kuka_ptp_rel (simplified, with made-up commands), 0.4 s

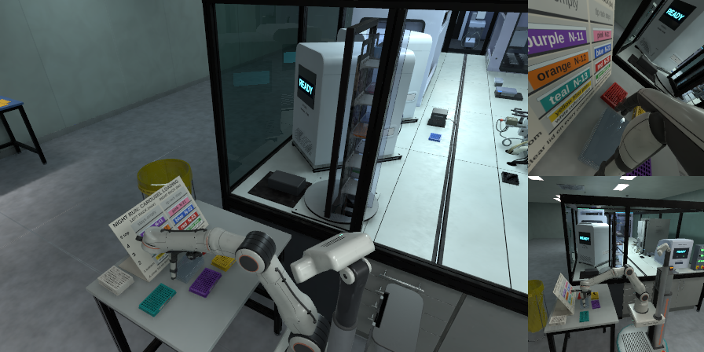R joints -7 25 84 -66 93 78, 669 -69 50, -1 -1 -100, 4 -100 1, 136, tips 21 -14 176, 34 147 178, 9 147 178, -14 57 94, -30 56 85. Torso joints 368. Base. Camera -116 588 1094, 43 -73 -53, -87 -50 -1

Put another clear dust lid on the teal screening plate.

PTP_REL {A1 0.02, A2 0.16, A3 0.36, A4 0.16, A5 -0.54, A6 0.54}
SET_thumb({thumb_x 0.0, thumb_y 2.5, thumb_z 0.3})
SET_middle({middle_x 0.0, middle_y -1.8, middle_z 0.8})
